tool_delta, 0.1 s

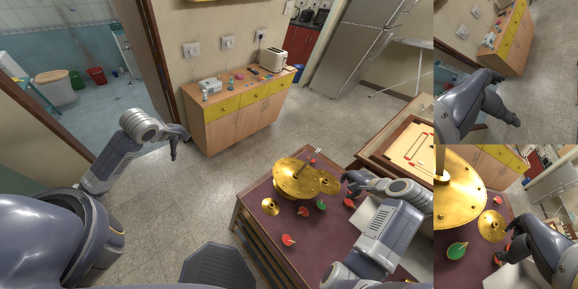R 546 585 257, 13 99 -2, 18 0 98, 34, tips 15 14 125, 15 80 125, 7 44 74, -10 41 66, -22 39 59. L -151 448 373, 0 100 0, -21 0 -98, 96, tips 15 12 123, 21 -106 124, 4 -106 125, -13 -107 122, -28 -104 102. Base. Head 12 49. Camera 1529, 0 76 65, 100 0 0

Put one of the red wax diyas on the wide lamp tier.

R476508517501483507501t500499500i500501500m500500500r500500500l501500500 L500500500 B500500500
